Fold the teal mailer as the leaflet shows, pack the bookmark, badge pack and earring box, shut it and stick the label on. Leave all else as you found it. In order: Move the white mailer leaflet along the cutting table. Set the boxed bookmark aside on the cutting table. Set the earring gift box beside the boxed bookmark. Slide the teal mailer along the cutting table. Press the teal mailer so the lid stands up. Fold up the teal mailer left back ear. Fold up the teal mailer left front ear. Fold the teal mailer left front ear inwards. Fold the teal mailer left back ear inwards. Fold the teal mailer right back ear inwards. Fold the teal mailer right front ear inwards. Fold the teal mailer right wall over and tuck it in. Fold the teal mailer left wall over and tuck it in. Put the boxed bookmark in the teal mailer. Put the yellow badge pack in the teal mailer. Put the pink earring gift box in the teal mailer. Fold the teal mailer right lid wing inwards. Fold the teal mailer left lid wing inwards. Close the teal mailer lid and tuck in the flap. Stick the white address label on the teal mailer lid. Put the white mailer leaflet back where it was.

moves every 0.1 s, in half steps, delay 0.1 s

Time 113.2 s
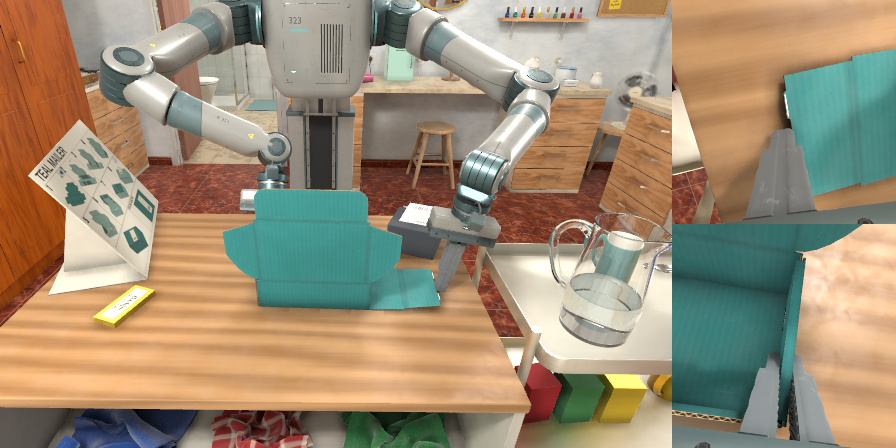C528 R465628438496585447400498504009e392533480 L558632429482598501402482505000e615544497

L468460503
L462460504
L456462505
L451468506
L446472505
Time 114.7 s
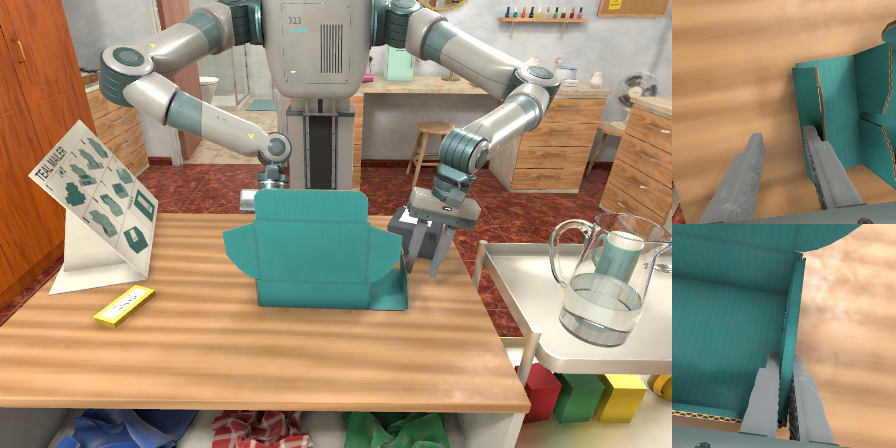C528 R465628438496585447400498504009e392533480 L547623430479598497402480505043e615542497

L474460508487498508500
L463458510487498511509
L450460510486496512500
L444464511486496512500
L458476509490498510500
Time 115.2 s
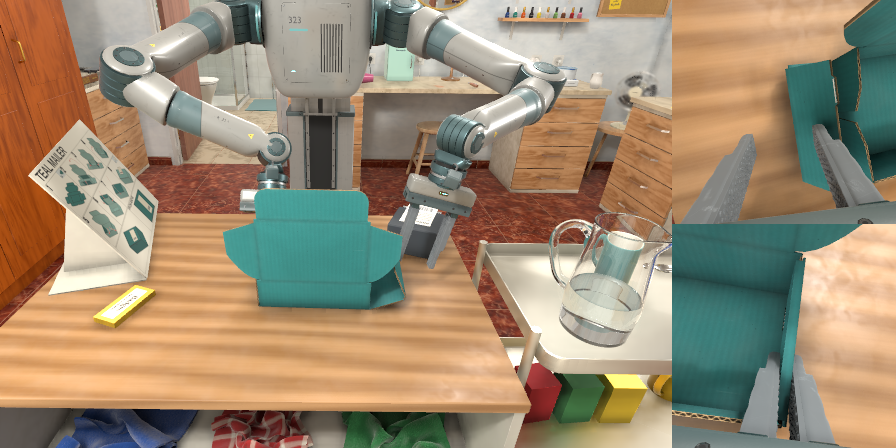C528 R465628438496585447400498504009e392532480 L542617432474596488403475505058e619540500

L476486505
hold
hold
L499498502500500500500
hold
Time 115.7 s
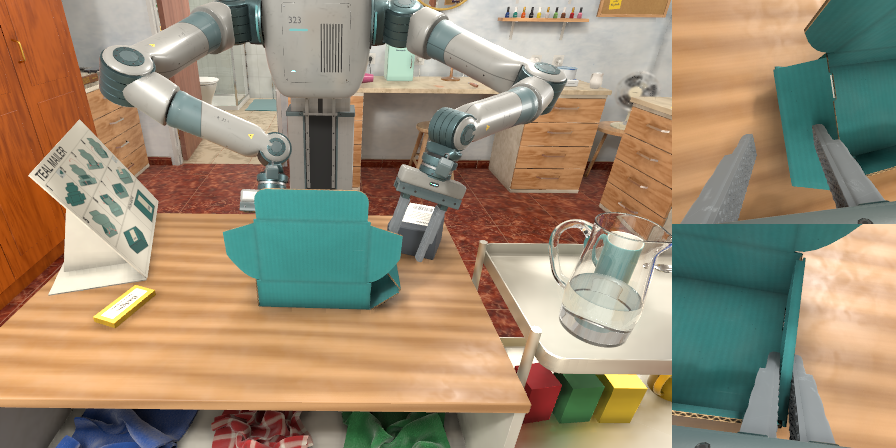C528 R465628438496585447400498504009e392532480 L537613432470594483404471505058e620540500

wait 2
L468496506495498506500
L438496509491496513503
L416500513488496516500
L412510512488496516504e478532493
L416522510485494517500e477540498
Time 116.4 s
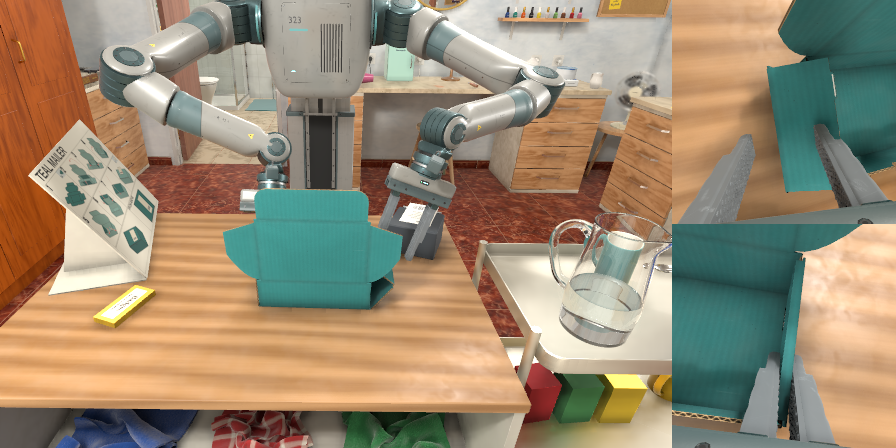C528 R465628438496585447400498504009e392532480 L530613433466592479406466505061e619543501

L423532510481492513493e478548503
L447536511478492499500
L473534510479494485500
L491532508480494473493
L500534507482494467500
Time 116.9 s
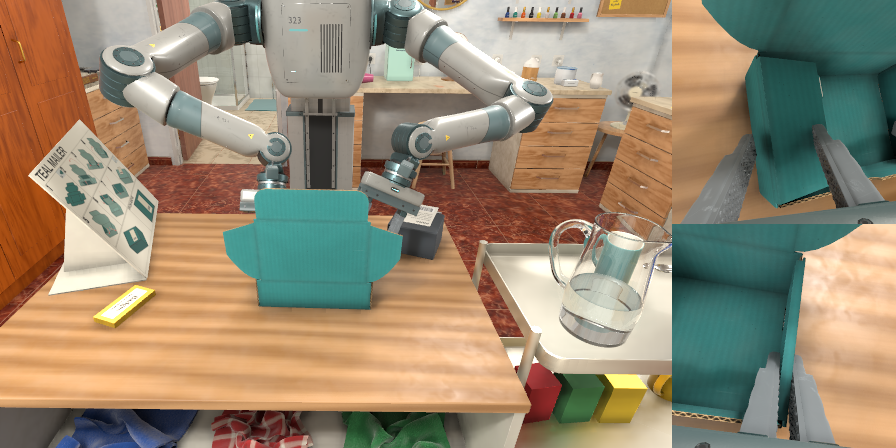C528 R465628438496585447400498504009e392533480 L516619435464586465407463505058e614551500

L504536505480496463494
L509534504480496460500
L512530504480498463493
L515522503485498467500
L519516504489498472493
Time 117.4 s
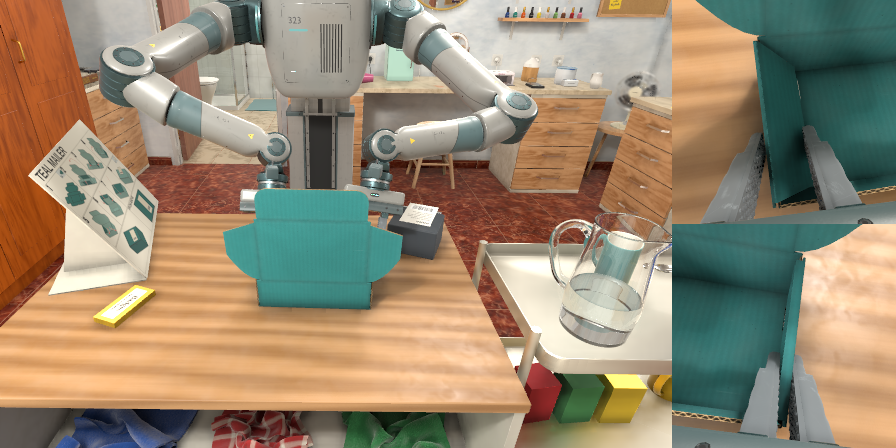C528 R465628438496585447400498504009e392533480 L517626436487587452401489505038e605557497

L520510503491498478500e479502487
L519506501495500486494
L514504501499500492500
L510502500501500496493
hold
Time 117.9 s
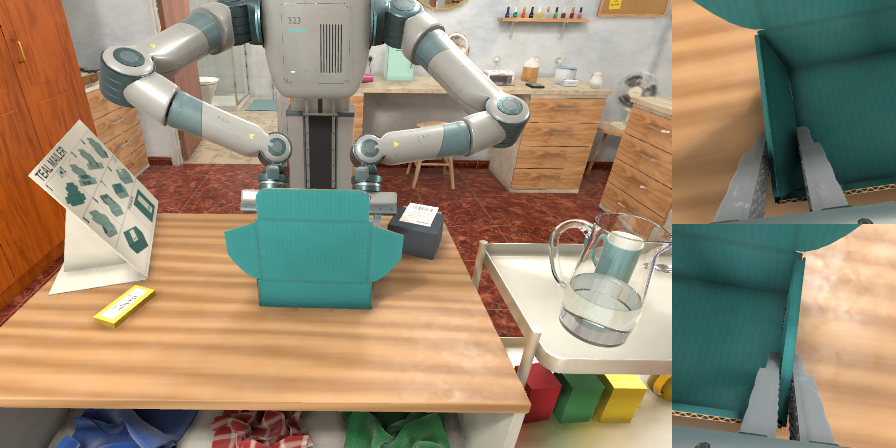C528 R465628438496585447400498503009e393533479 L519628437499584447400502506027e601558495

L507498500500498497493
hold
L503498500500500497493
hold
L500498500500500497495
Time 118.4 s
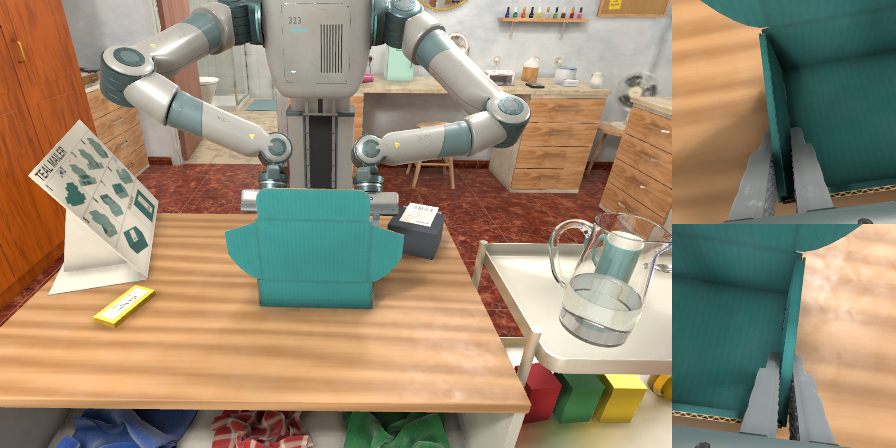C528 R466628438497585447400498503009e393533479 L520628437499585447400502505013e601558495

hold
L499500502501500496496
L499502502
hold
hold
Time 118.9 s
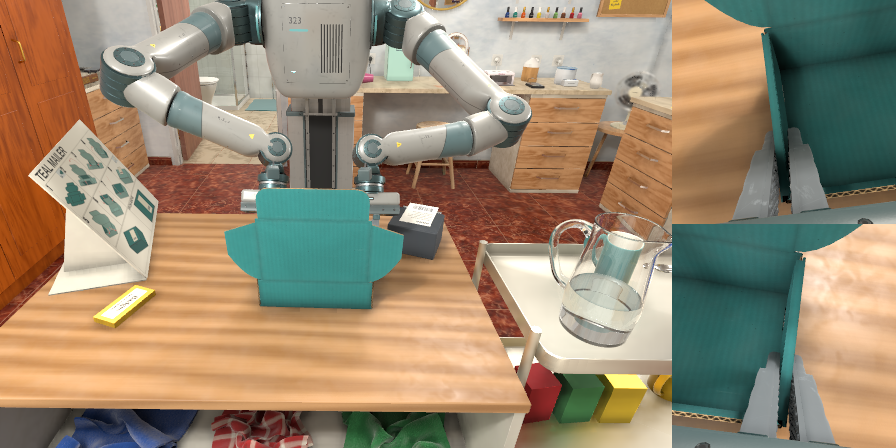C528 R466628438496585447400498503009e392533479 L520628437499585447400502505009e602558495

L497502500501500496497
L497502500501500496497
L497502500501500496497
hold
R499500502500500500500
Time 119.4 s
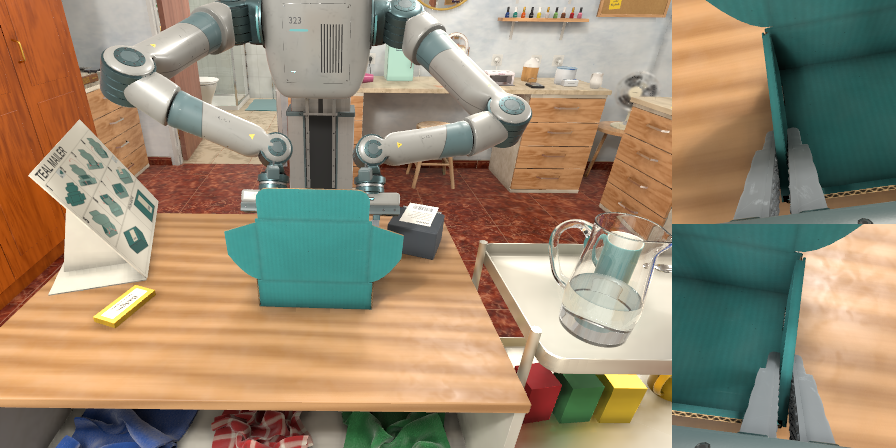C528 R466628438496585447400498504009e393533479 L521628436499585447400502505008e602558495

hold
hold
L498502503
hold
R499498502500500500500
hold
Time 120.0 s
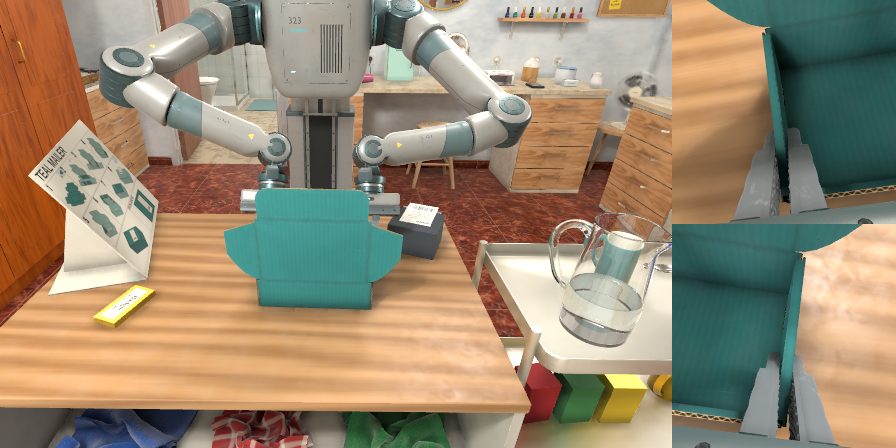C528 R465628439497585447400498504009e392533480 L520629436499585447400502505008e602558495

hold
hold
R500498500500500500523
hold
hold
R499498502
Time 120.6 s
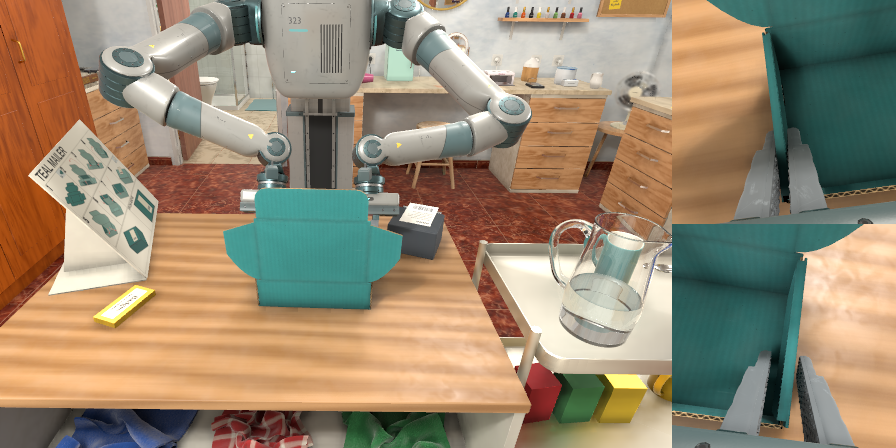C528 R465628438497585447400499504032e392533480 L520629436499585447400502505008e602558495

R499486502500500503500
R499458502499500504500
R499426502e500448490
R497402500
R512402497506500499500
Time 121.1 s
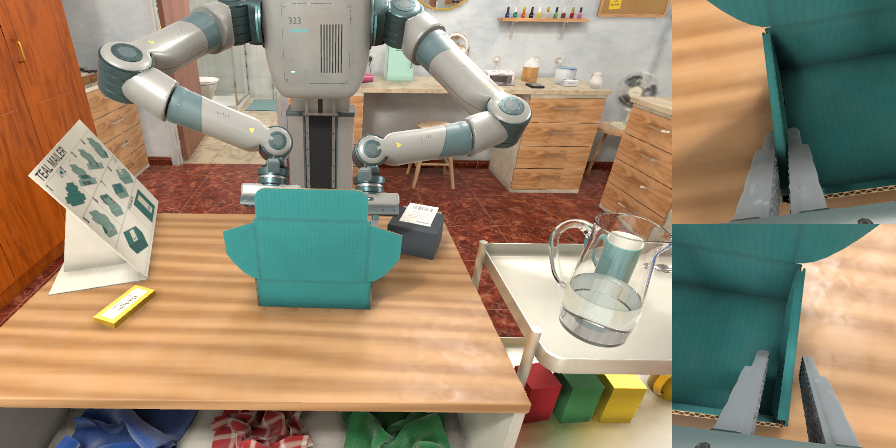C528 R465623439495585447400497504032e392529479 L520629436499585447400501505008e602558495

R552428491517500497500
R592456483529500494500
R618478478540500490500e595480468 L502502501
R628486475546502489488e603490472
R631492475548502486500e609504476
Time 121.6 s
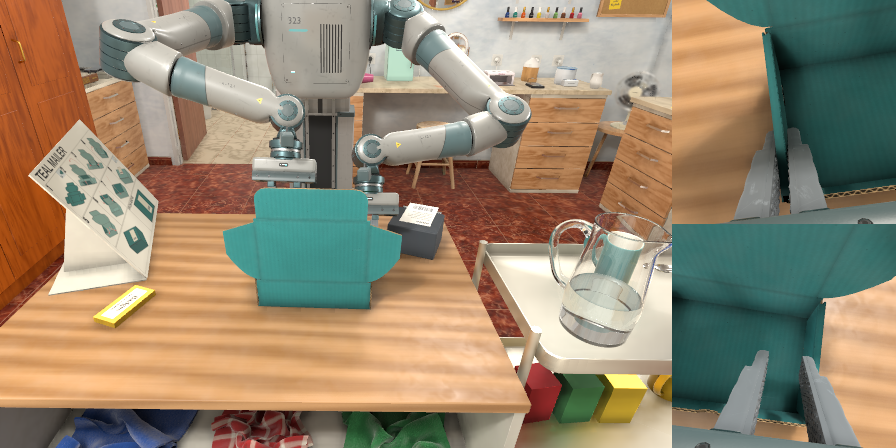C528 R477609436497591459400499504032e400519475 L520629437499585447400502505008e602558495

R629498476548500486487e617522482
R629502476546500484500e628532488
R627510477539500487494
R623522479527500490500
R602534483516500495500
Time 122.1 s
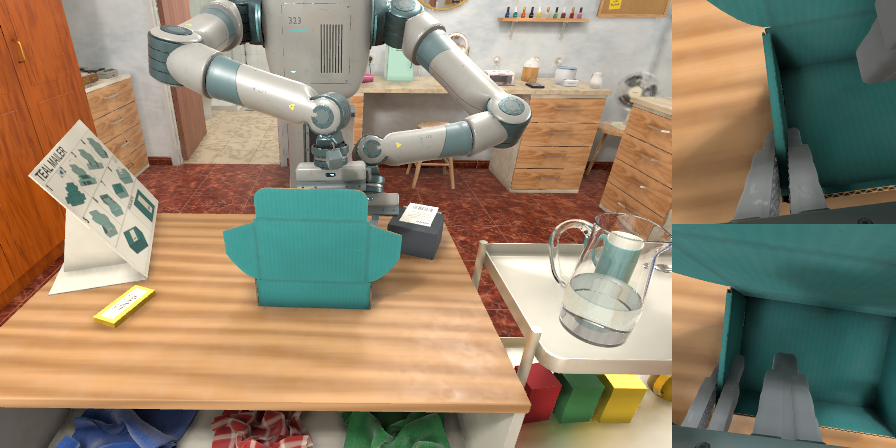C528 R505609430506600492400506505000e426522471 L520629436498585447400501505008e602558495

R563536492
R525532496
R503526500
R497520500
R497516500
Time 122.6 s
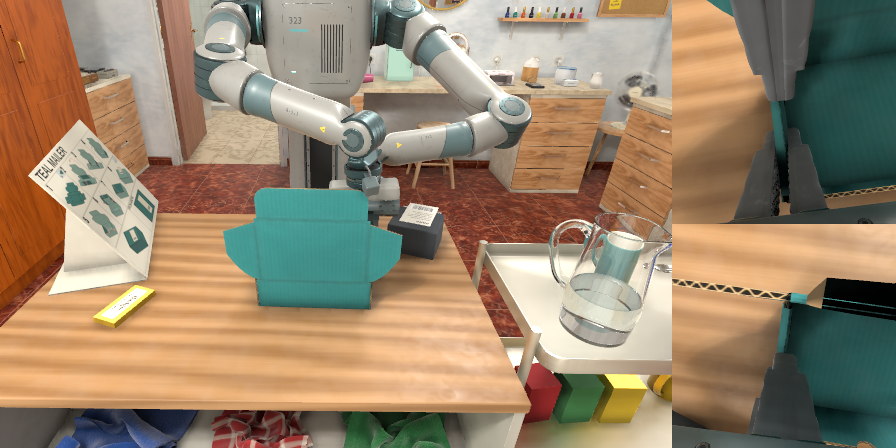C528 R518615428508600500400508506000e443529473 L520629436498585447400501505008e601558495

R499520502
R498524503
R498528503
R498532503
R498538503
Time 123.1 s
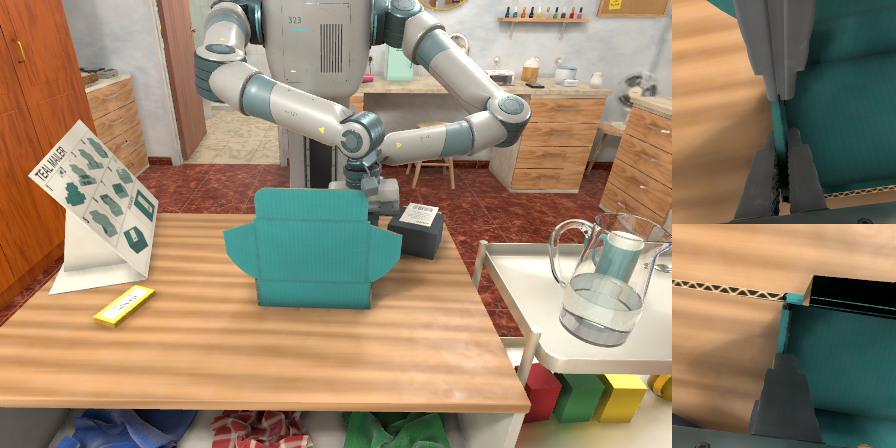C528 R518616428508600500401508506000e443530473 L520629436498585447400502505008e602558495

R498542503
R498546503
hold
hold
hold
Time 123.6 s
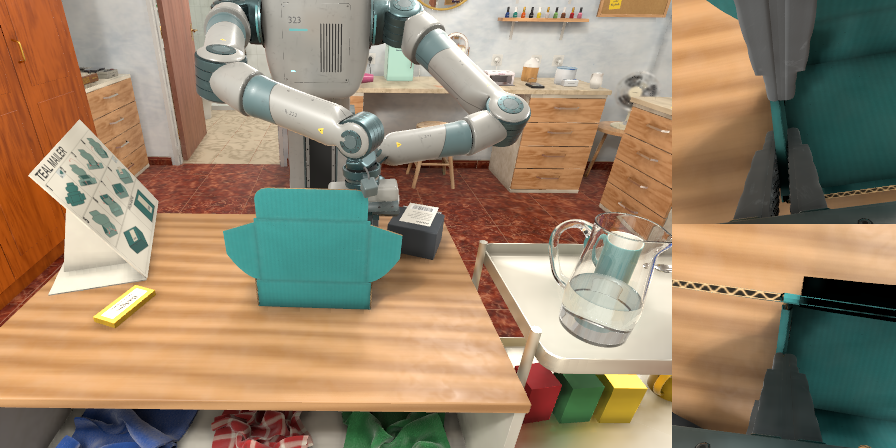C528 R518616428509600500401509506000e443531473 L520629436499585447400502505008e601558495

L500502503501500496504
hold
hold
hold
hold
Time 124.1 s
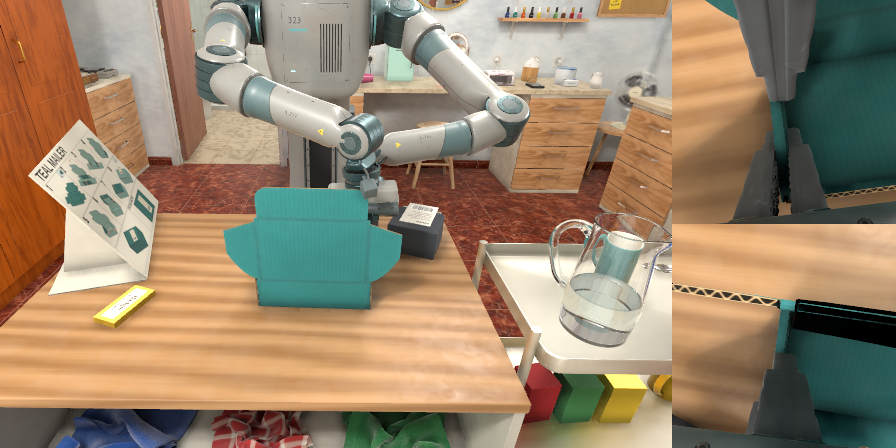C528 R518617428509600500401509506000e443531473 L520629436499585447400502505009e601558495

hold
L501500498500500500500
hold
hold
hold
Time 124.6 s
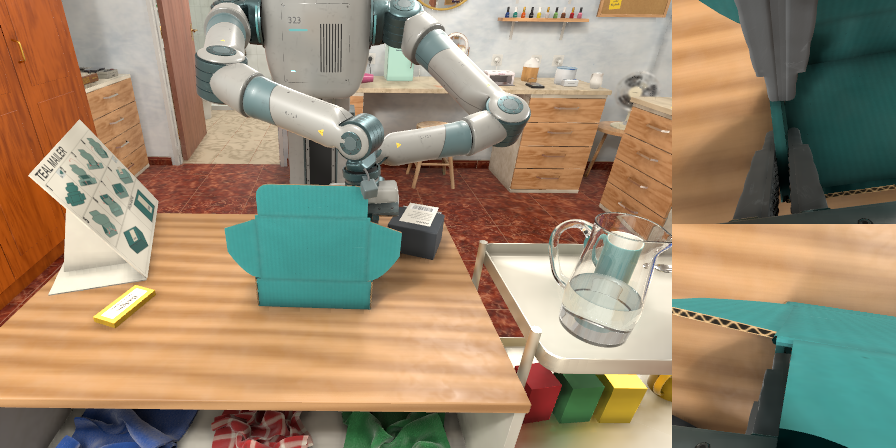C528 R518617428509600499401509505000e443531473 L520629436499585447400501505009e602558495

R498512503 L501500498500500497521
R498484503
R499456502
R491432506
R451434519e434458489
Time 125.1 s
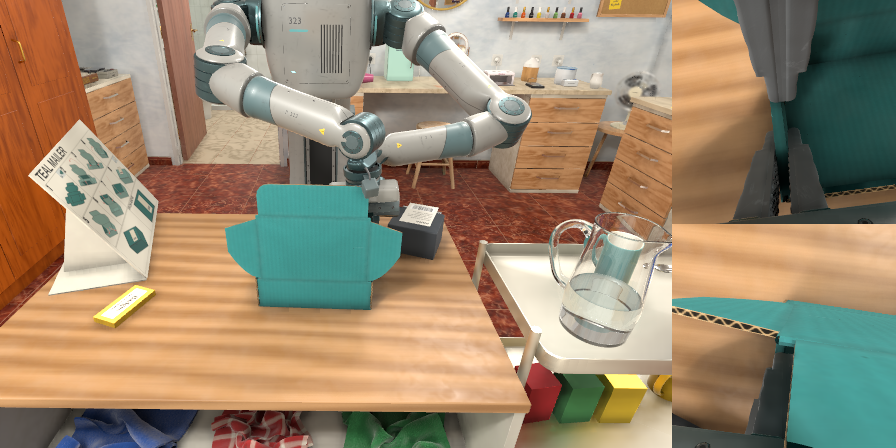C528 R518615428508600500400508505000e443530473 L520629436499585447400502505009e602558495

R405458532500502500500e387468491 L499500504
R369484540500506500500e358482497
R355500542500510503500e356488506 L496494502
R352508540502512504500 L498468509500500497500
R352510532502514504510 L500436517
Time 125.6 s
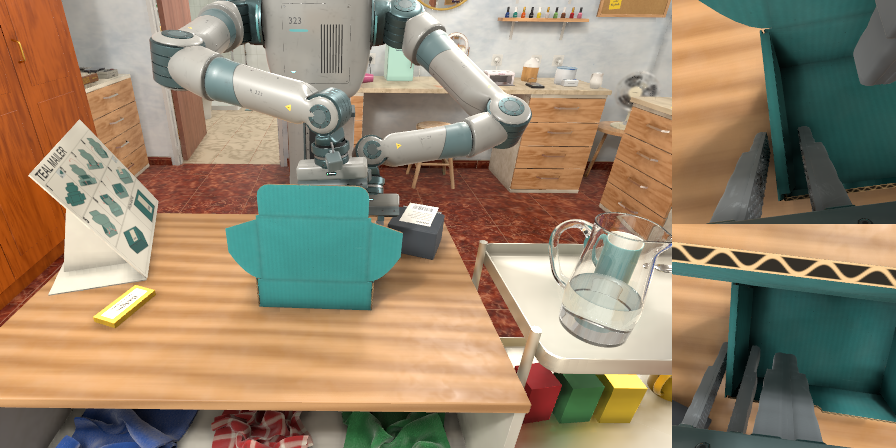C528 R500607433508600499401508508000e420523472 L520629436499585447400502505030e601558495

R350512521502514504509 L501412523
R347512512502514504517 L495408526501502498500e506458482
R348514504502512504500 L478428546504514495500e494462478
R349514496502512504511 L458452564507528490500
R351514490502512504500e409496540 L449480572512544487500
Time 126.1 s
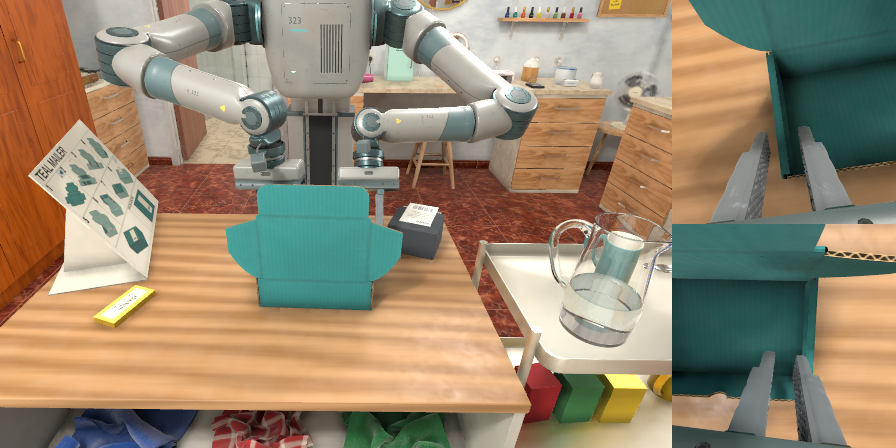C528 R469609436505600499402505518020e393523478 L519614441499585447400504507030e603552492

R351512482502512504512e420496538 L451494566515554483503
R355510475502512504500e426498540 L454502558517560483500
R357512469501512506512e439502535 L457506555519562481506
R358512460501514506500e449500532 L458506554519562481500
R358512453501514506512 L460506555519562481506
